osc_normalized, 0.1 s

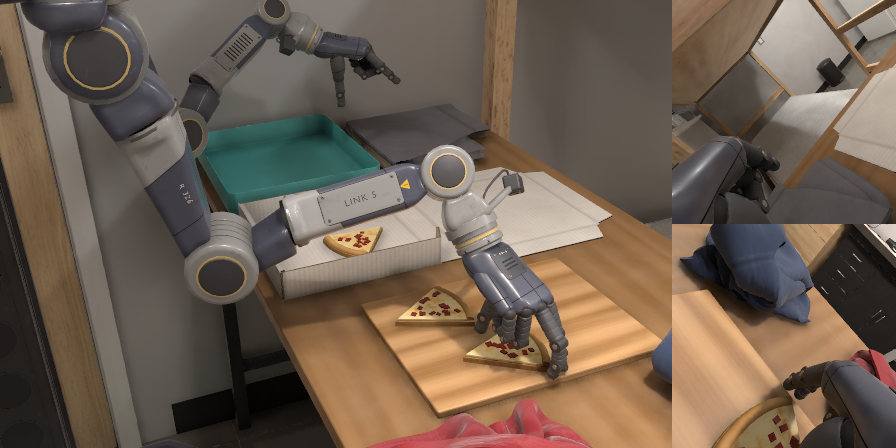R 517 -388 29, 0 -1 -100, 34 -94 1, 96, tips 15 -13 123, 23 106 124, 6 106 125, -9 40 66, -21 39 60. L 600 300 159, 38 -8 -92, -84 39 -38, 72, tips 15 12 123, 16 -106 124, 6 -44 75, -10 -40 66, -21 -39 59. Base. Camera 48 -1061 621, 29 84 -46, 94 -35 -5

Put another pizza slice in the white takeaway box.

[-0.001, 0.001, -0.003, 0.000, 0.000, 0.000, -1.00, 0.000, 0.000, 0.000, 0.000, 0.000, 0.000, 0.000, 0.000, 0.000, 0.000, 0.000, 0.000, 0.000, 0.000, 0.000, 0.000, 0.000, 0.000, 0.000, 0.000, 0.000, -0.50, 0.000, 0.000, 0.000, 0.000, 0.000, 0.000, 0.000, 0.000, 0.000, 0.000, 0.000, 0.000, 0.000, 0.000, 0.000, 0.000, 0.000, 0.000]
